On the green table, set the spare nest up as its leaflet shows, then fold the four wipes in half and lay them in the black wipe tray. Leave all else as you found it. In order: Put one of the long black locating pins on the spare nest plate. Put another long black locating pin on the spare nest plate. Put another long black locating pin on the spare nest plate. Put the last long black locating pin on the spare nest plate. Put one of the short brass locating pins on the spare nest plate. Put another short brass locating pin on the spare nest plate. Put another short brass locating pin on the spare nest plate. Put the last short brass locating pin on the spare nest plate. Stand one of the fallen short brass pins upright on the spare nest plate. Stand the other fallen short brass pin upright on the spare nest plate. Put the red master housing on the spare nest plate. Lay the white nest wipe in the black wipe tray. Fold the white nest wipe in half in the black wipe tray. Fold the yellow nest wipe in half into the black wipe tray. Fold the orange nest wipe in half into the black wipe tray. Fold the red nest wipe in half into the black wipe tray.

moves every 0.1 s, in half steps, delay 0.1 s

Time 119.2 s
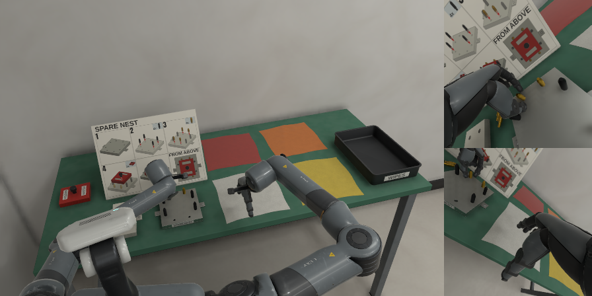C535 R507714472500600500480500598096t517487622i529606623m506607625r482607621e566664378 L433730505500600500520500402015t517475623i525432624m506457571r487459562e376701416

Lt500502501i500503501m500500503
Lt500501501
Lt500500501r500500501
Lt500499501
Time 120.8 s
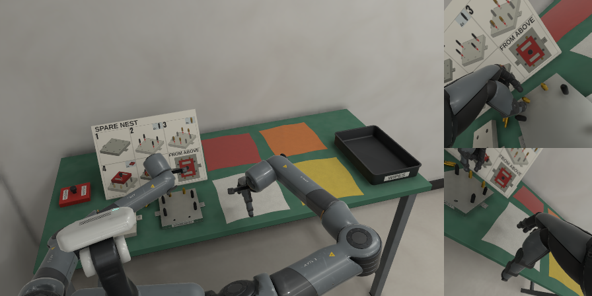C535 R507714472500600500480500598096t517487622i529606623m506607625r482607621e566664378 L433723505500600500520500402012t517473623i525434625m506457575r487460567e376697417

L497458499500506500500
L492474497500516500500
L489488494502524499500
L484498494502528499500
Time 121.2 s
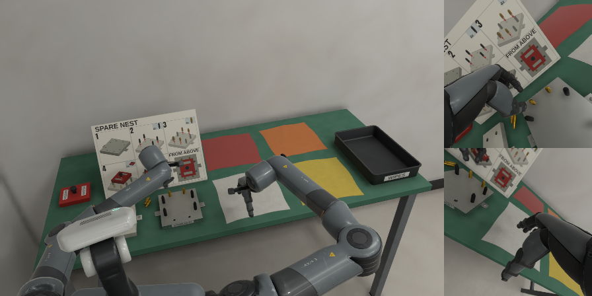C535 R507714472500600500480500598096t517487622i529606623m506607625r482607621e566664378 L432715504500600500512500401012t517473623i525434625m506457575r487460567e375694417

L484500494501532497500
L483498492501536497500
L483500492502536499500
L482498493502536499500
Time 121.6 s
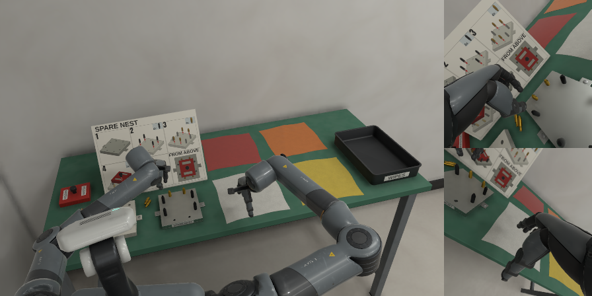C535 R507714472500600500480500598096t517487622i529606623m506607625r482607621e566664378 L429715503502600501487502401012t517473623i525434625m506457575r487460567e367696415

L482500493501536497500
L482498493501534497500
L483500492501536497500
L483498492501536497500e476494489
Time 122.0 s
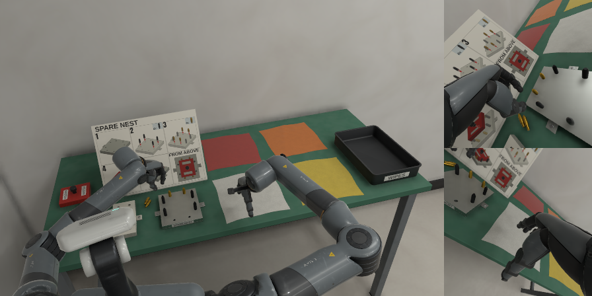C535 R507714472500600500480500598096t517487622i529606623m506607625r482607621e566664378 L425715501503600502461503408012t517473623i525434625m506457575r487460567e360697412

L483500492501536497500
L482498493502536499500
L482500493502534499500
L483498492501534497500
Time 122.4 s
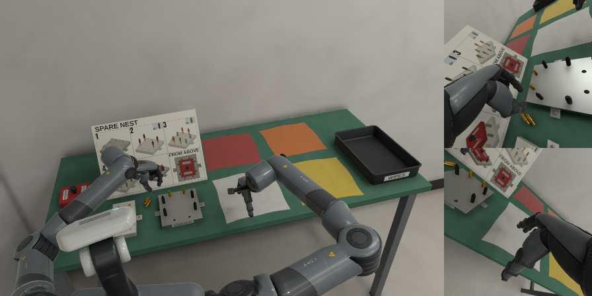C535 R507714472500600500480500598096t517487622i529606623m506607625r482607621e567663378 L421714500505600503437505422012t517473623i525434625m506457575r487460567e356696410

L483500492501536497500
L484500494501536497500
L484506494500536500500
L487510495500536500500
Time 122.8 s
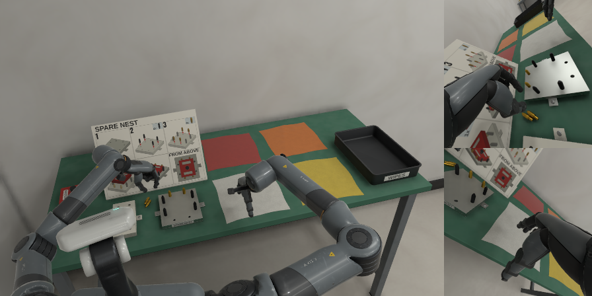C535 R507714472500600500480500598096t517487622i529606623m506607625r482607621e567663378 L418715498507600502419507442012t517473623i525434625m506457575r487460567e355695409

L488512497500536500500
L488512497500536500500
L487512495500534500500
L488510497500534500500
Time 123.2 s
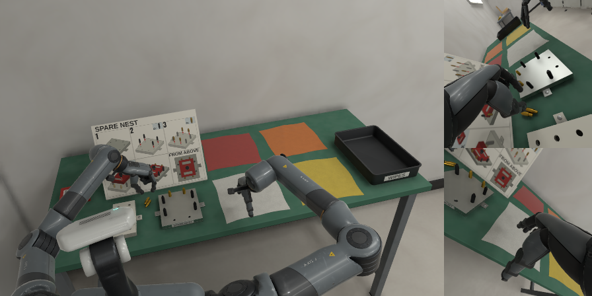C535 R507714472500600500480500598096t517487622i529606623m506607625r482607621e567663378 L415717497507600500406507466012t517473623i525434625m506457575r487460567e358694411

L488510497498532501500
L490510496498528501500
L492512497500524500500
L493514499500520500500
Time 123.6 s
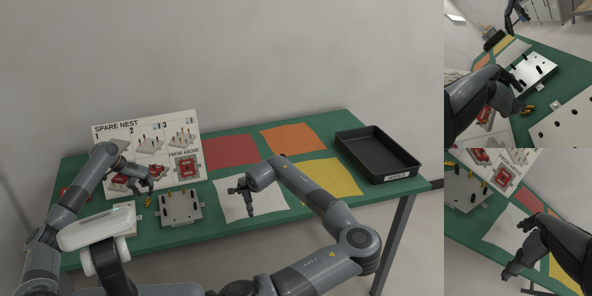C535 R507714472500600500480500598096t517487622i529606623m506607625r482607621e567663378 L413720496507600498401507489012t517473623i525434625m506457575r487460567e362691414

L495520498500514500500
L497530499
L497534499
L500530500
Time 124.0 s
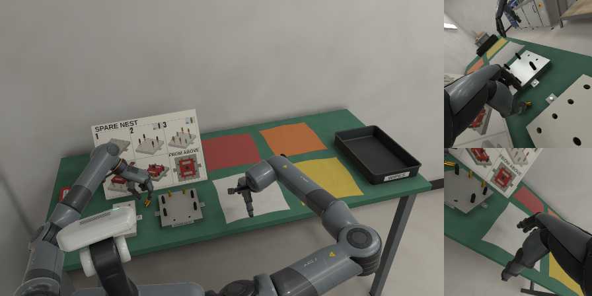C535 R507714472500600500480500598096t517487622i529606623m506607625r482607621e567663378 L412725496507600498400507497012t517473623i525434625m506457575r487460567e365691415

L500522500
L500514500501500502500
L500508500
hold
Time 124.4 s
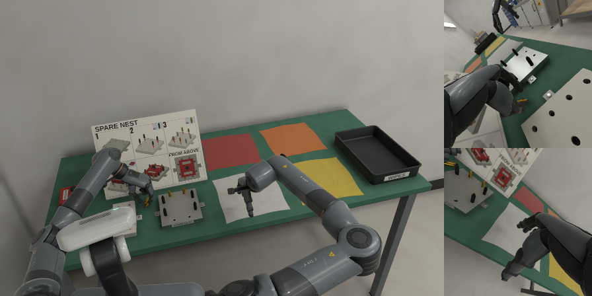C535 R507714472500600500480500598096t517487622i529606623m506607625r482607621e567663378 L412730496507600498400507497012t517473623i525434625m506457575r487460567e365694415

hold
hold
L500506500
L503514501
L503518501
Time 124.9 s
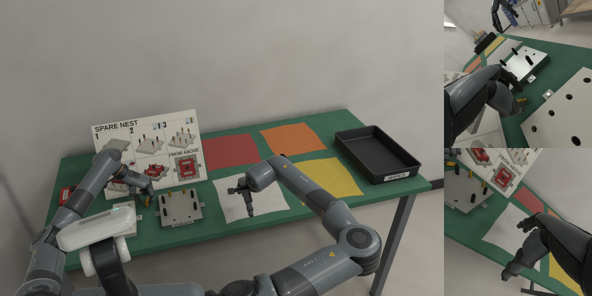C535 R507714472500600500480500598096t517487622i529606623m506607625r482607621e567663378 L412731496506600498400506497012t517473623i525434625m506457575r487460567e366694415

L501518502
L500514500
L500510500
L500508500
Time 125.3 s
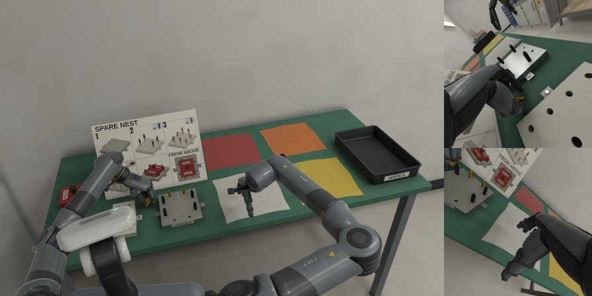C535 R507714472500600500480500598096t517487622i529606623m506607625r482607621e567663378 L412735497506600498400506497012t517473623i525434625m506457575r487460567e367695415

L502508499
Lt500500501
hold
hold
hold
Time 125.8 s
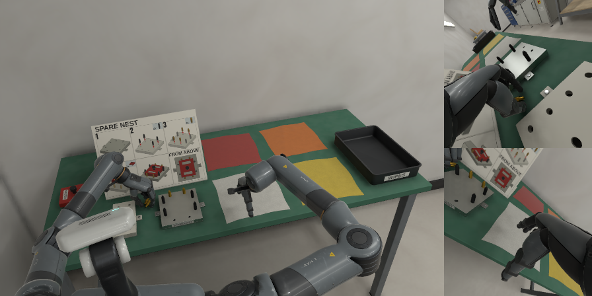C535 R507713472500600500480500598096t517487622i529606623m506607625r482607621e566663378 L412735496506600498400506497012t517473624i525434625m506457575r487460567e367695415

L500506500t500497500i500504500
L500502500t500494500i499506500
Li499506500
Lt500493500i499506500
Lt500493499i499506499
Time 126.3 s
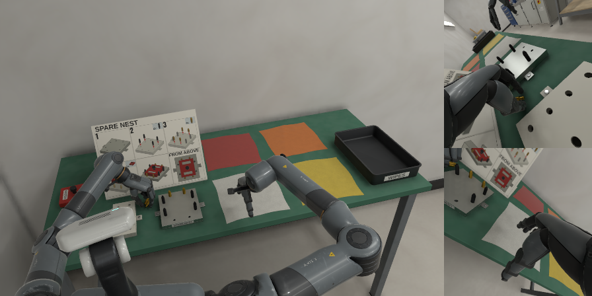C535 R507714472500600500480500598096t517487622i529606623m506607625r482607621e566664378 L412734497506600498400506497007t517471624i525439625m506457575r487460567e367695415

Lt500492499i499507499
Lt500493499i499506500
hold
Lt501498499i500501499
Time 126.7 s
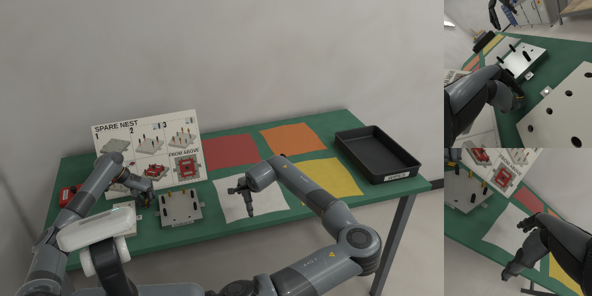C535 R507714472500600500480500598096t517487622i529606623m506607625r482607621e566663378 L412735496506600498400506497000t517465624i524446625m506457575r487460567e367696414

Lt501495498i500505497m500500499r500500499
Lt501494498i499506497m500500497r500500497
Lt501493498
Lm500500497r500500497
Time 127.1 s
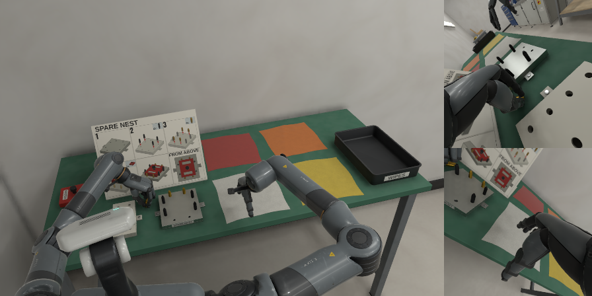C535 R507714472500600500480500598096t517487622i529606623m506607625r482607621e567663378 L412735496506600498400506497000t516463623i524447624m506457573r487460565e367696415

Lm500500497r500500497
Lm500500497
Lm500500497r500499498
hold
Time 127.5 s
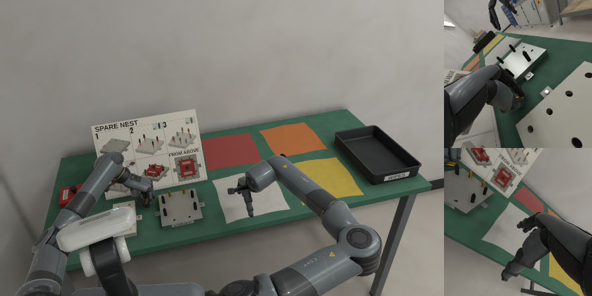C535 R507714472500600500480500598096t517487622i529606623m506607625r482607621e567663378 L412735496506600498400506497000t516463623i524447625m506456569r487460561e367696415

L499500498
L500498494
L500498489
L500498485t501496499
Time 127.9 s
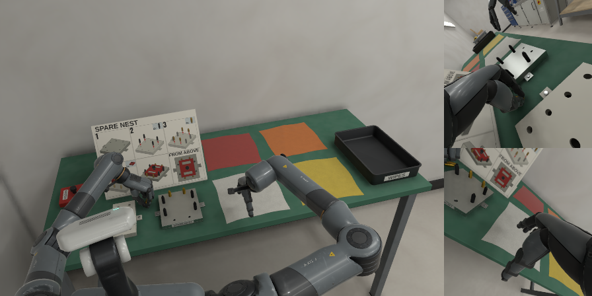C535 R507714472500600500480500598096t517487622i529606623m506607625r482607621e567663378 L412734495506600498400506497000t517459622i524450623m506456568r487459561e365696414

L499496483m500499499r500500499e478506490
L501494482m500499498e476502489
L503494486t501497499i500503499r500499498
L504494490t501496499i500504499m500500498r500499498
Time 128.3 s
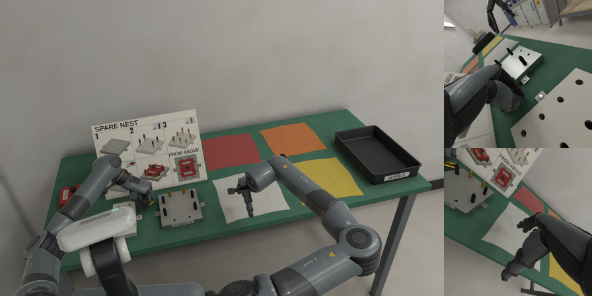C535 R507714472500600500480500598096t517487622i529606623m506607625r482607621e566664378 L412733492506600498400506497000t516460622i524450624m506456567r487459560e361697412

L502496495t502494498i500506497m500500498r500499498
L501498497t502493498i500507497m500500498r500499498
Lt502492498i500507497
Lt502496499i500504499m500499498r500499498
Lt501500500i500501500m500499500r500501500
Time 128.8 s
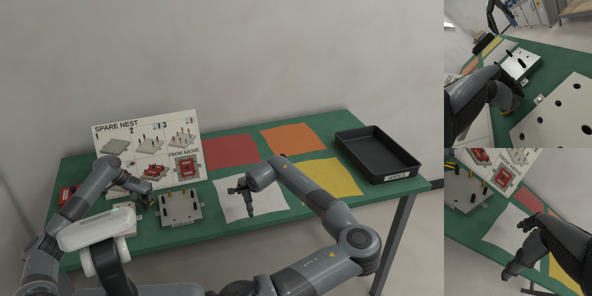C535 R507714472500600500480500598096t517487622i529606623m506607625r482607621e566664378 L413733491506600498400506497000t516459623i524450624m506455564r486457557e360698411

L500494500i500501500m500500502r500501502
L500486500m500501504r500501503
L500476500r500501503
L500466500m500501502r500501502
L500462500m500500501
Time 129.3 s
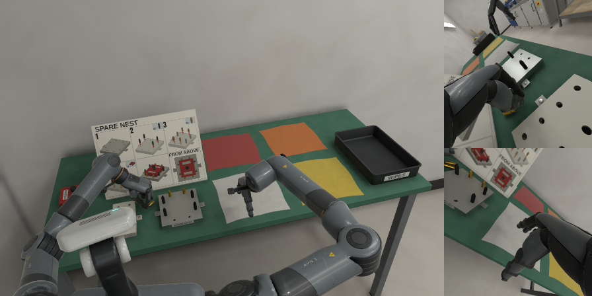C535 R507714472500600500480500598096t517487622i529606623m506607625r482607621e566664378 L413730491507600498400506497000t516461623i524449624m506456567r487458559e360697411

L500462500m500500501r500500501
L500462500t502498500i500502499
L500464500
L500472500
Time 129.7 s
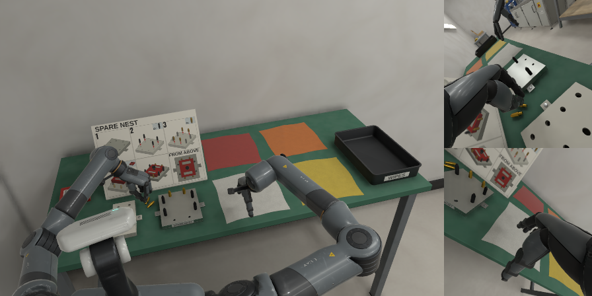C535 R507714472500600500480500598096t517487622i529606623m506607625r482607621e566664378 L413722491506600498400506497000t516461623i524450624m506456568r487459561e360693412

L500482500t501497499
L499492498
hold
hold
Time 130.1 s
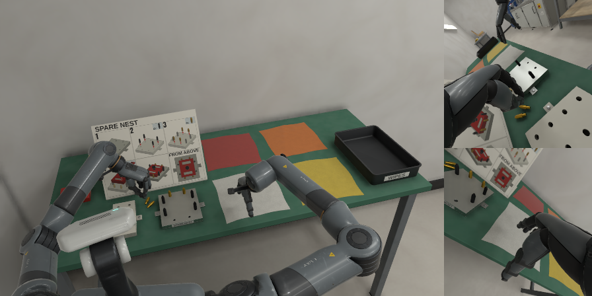C535 R507714472500600500480500598096t517487622i529606623m506607625r482607621e566664378 L413717491506600498400506497000t516460623i524449624m506456568r487459561e360692413

hold
Lt501498500i500501500
Lt501506502i501491503m500500501
Lt500523503i503471504m500500503r500500502
Lt500536502i504456501m500500505r500501504
Lt501539499i504457496m500500505r500501505
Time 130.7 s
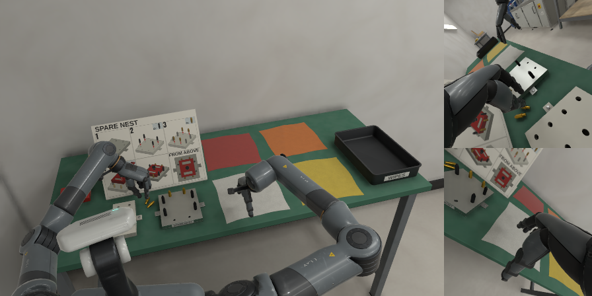C535 R507714472500600500480500598096t517487622i529606623m506607625r482607621e566664378 L413717491506600498400506497013t517473626i525431628m506456570r487459562e360692413

Lt501530497i503473495m500500504r500501504
Lt500518497i501487497
Lt500511497
hold
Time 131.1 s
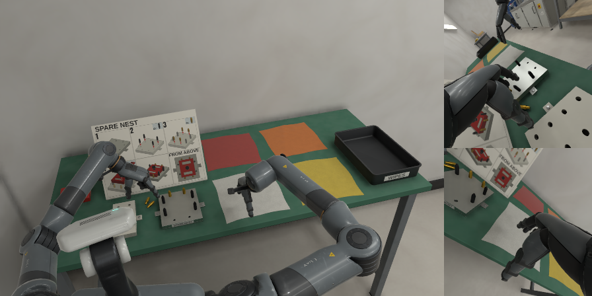C535 R507714472500600500480500598096t517487622i529606623m506607625r482607621e566664378 L413717491506600498400506497067t517509623i529395624m506456575r487460566e360692413

hold
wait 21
Lt500495501i500504501
Lt500487502i499511501
Lt500484499i499516500
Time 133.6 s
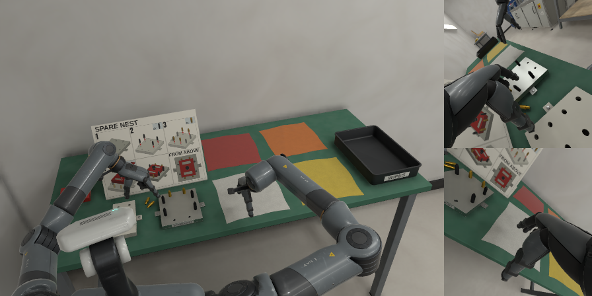C535 R507714472500600500480500598096t517487622i529606623m506607625r482607621e566664378 L413717491506600498400506497070t517512622i529396624m506456575r487460567e360692413

Lt500485494i499513497
Lt500487488i499512490
Lt500488486i499512485
Lt500489490i499510488
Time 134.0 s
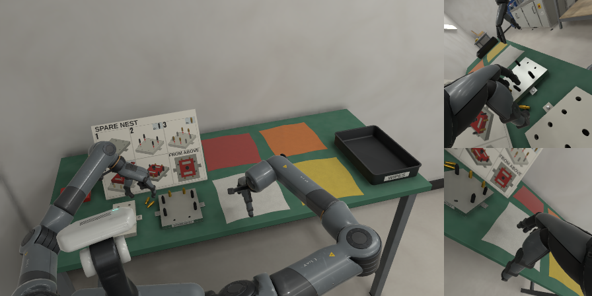C535 R507714472500600500480500598096t517487622i529606623m506607625r482607621e566664378 L413717491506600498400506497040t517492617i527415621m506456575r487460567e360692413

Lt500489495i499510494
Lt500490499i499510499
Li500506500
Lt500499500i500502499m500500499r500500499
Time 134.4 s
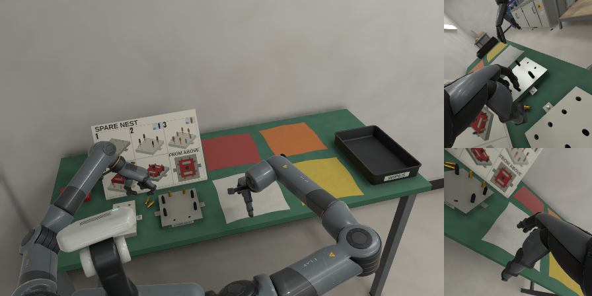C535 R507714472500600500480500598096t517487622i529606623m506607625r482607621e566664378 L413717491506600498400506497020t517478608i526429609m506456575r487460567e360692413

Lt500503500i500503500m500501500r500499500
Lt500500499i500504500m500501500r500500501
Lt500498500m500500501r500500501
Lt500496500m500499500
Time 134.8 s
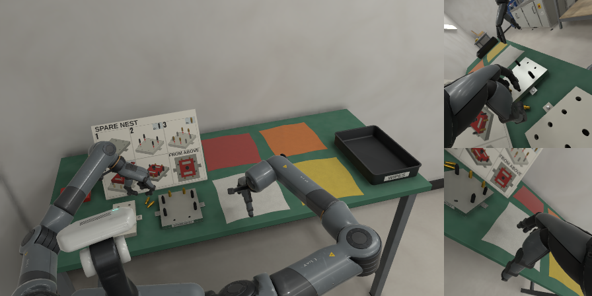C535 R507714472500600500480500598096t517487622i529606623m506607625r482607621e566664378 L413717491506600498400506497016t517477608i526433609m506457575r487460566e360692413

Lt500498500
Lt500498499i500503499m500500499r500500499
Lt500498500i500501500
Li500502499
Li500499500
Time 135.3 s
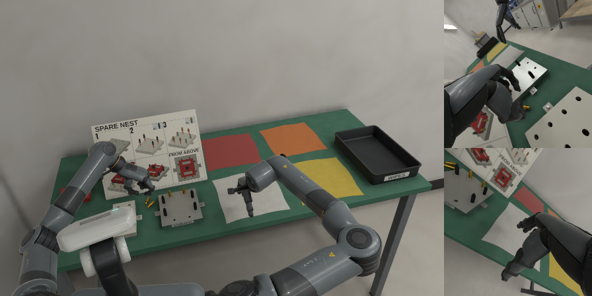C535 R507714472500600500480500598096t517487622i529606623m506607625r482607621e566664378 L413717491506600498400506497009t518472608i525437608m506456574r487460566e360692413

Lm500500501r500500501
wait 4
R500500496 L500498496 B502500500
R500500489 L500498489 B504500500
R501500487 L501500487 B507500500
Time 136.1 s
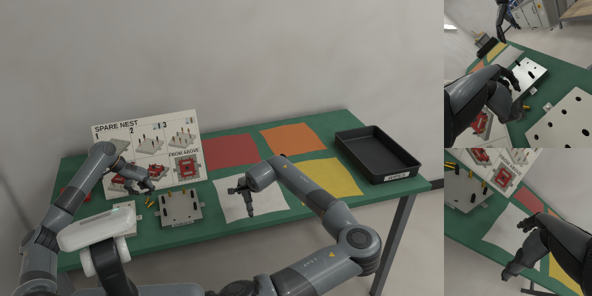C535 R507714472500600500480500598096t517487622i529606623m506607625r482607621e567663377 L413717490506600498400506497010t518472608i526436609m506456575r487460567e359692413

R501500482 L501502482 B509500500
R500500478 L500500478 B511500500
R501500476 L501500476 B513500500
R502498473 L502498473 B514500500
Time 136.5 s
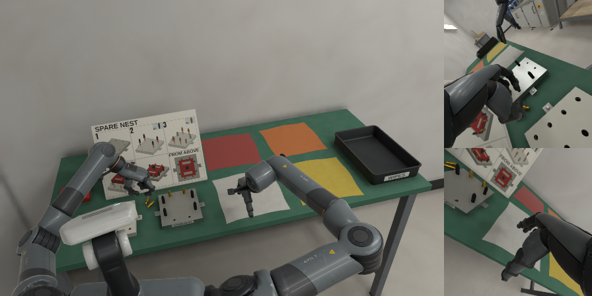C535 R507714472500600500480500598096t517487622i529606623m506607625r482607621e567662378 L413717490506600498400506497010t518472608i526436609m506456575r487460567e356694414

R501498471 L501500471 B515500500
R501500471 L499500472 B515500500
R501500471 L501500471 B515500500
R500500474 L502500473 B514500500
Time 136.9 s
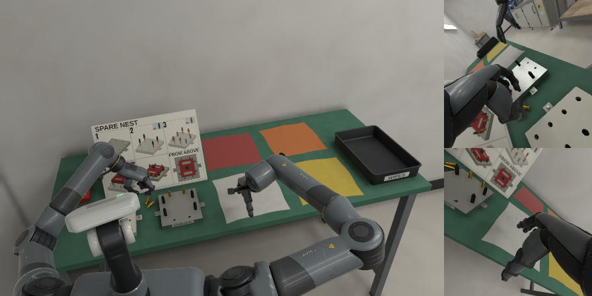C535 R507714472500600500480500598096t517487622i529606623m506607625r482607621e568659379 L413717491506600498400506497010t518472608i526436609m506456575r487460567e351696417

R501500476 L501500476 B512500500
R501500478 L500500480 B510500500
R501498482 L501498482 B509500499
R499498487 L501498487 B507500499
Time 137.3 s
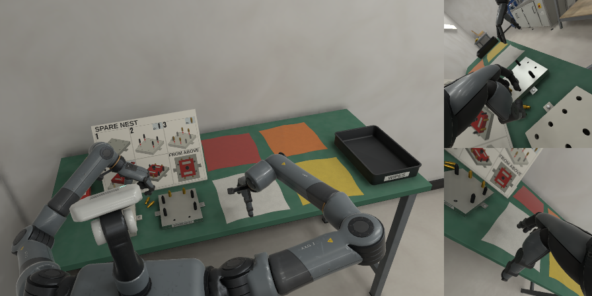C535 R507714472500600500480500598096t517487622i529606623m506607625r482607621e568657380 L413717491506600498400506497010t518472608i526436609m506456575r487460567e348698420

R500500494 L500502494
hold
L500498496
hold
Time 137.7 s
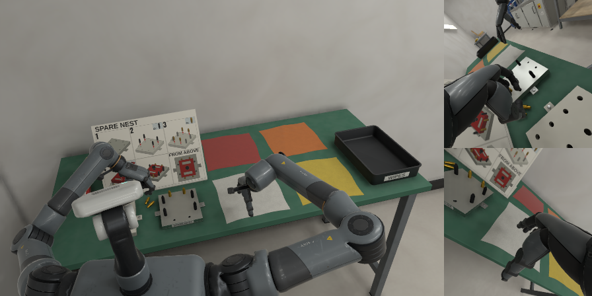C535 R507714472500600500480500598096t517487622i529606623m506607625r482607621e568656380 L413718491506600498400506497010t518472608i526436609m506456575r487460567e347699421

hold
hold
Li500499501
Lt499503504i500494508
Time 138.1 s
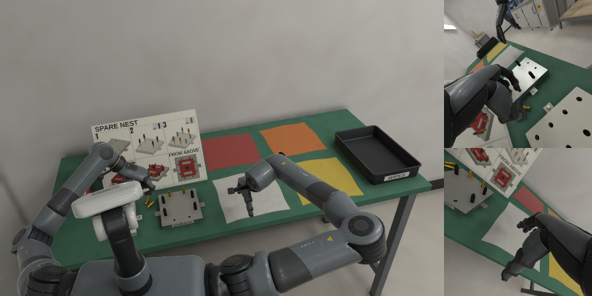C535 R507714472500600500480500598096t517487622i529606623m506607625r482607621e568656380 L413717491506600498400506497010t518472608i526436609m506456575r487460567e347699420

Lt499514513i501480516
Lt499529515i503467514
Lt500534510i502470507
Li502480499
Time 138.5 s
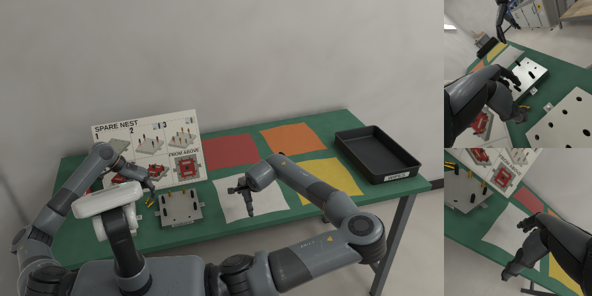C535 R507714472500600500480500598096t517487622i529606623m506607625r482607621e568656380 L413717491506600498400506497044t516492623i528408626m506456575r487460567e347699420

Lt501514498
hold
hold
hold
